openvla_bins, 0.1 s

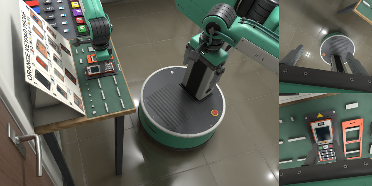R -164 -116 1141, -8 58 81, -30 -79 54, 37. L 194 -66 860, -7 59 81, -61 -67 43, 110. Base. Camera 893, 7 -59 -81

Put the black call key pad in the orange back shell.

128 128 128 128 128 128 121 128 128 128 128 128 128 255 128 128 128
